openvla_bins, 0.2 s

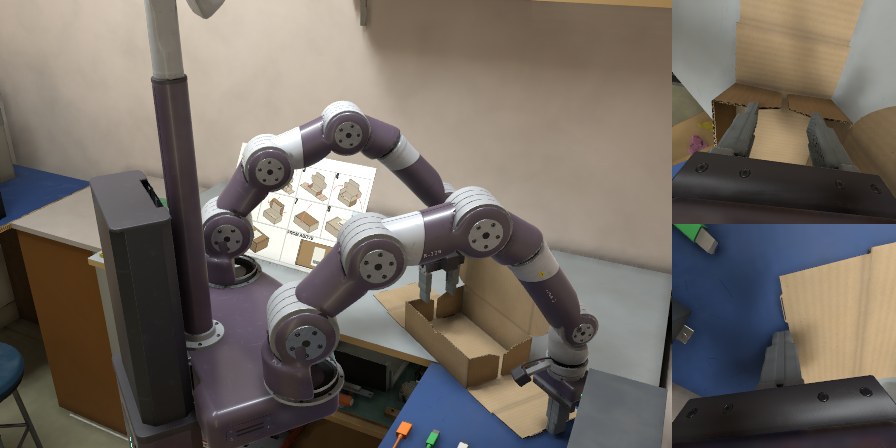R 399 365 1208, 2 90 43, -44 -38 81, 0. L 228 152 1493, 0 89 45, 90 -20 39, 59. Camera 874, -1 -90 -44

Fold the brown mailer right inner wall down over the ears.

126 115 125 129 128 128 1 128 128 128 128 128 128 162
